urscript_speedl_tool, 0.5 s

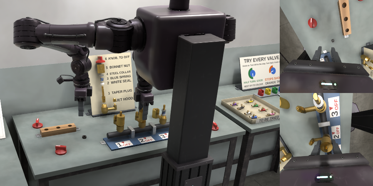R 62 786 1567, 0 100 0, 38 0 -93, 36. L -205 740 1479, 0 100 0, -6 0 100, 32. Base. Camera 896, 2 40 92, 100 -6 0

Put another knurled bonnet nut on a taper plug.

speedl(in_tool([0.001, 0.001, -0.001, 0.00, 0.00, 1.87]), a=5) # right
rq_move(144) # right
speedl(in_tool([0.000, 0.000, 0.000, 0.00, 0.00, 0.00]), a=5) # left
rq_move(181) # left
set_base([0.000, 0.000, 0.000])
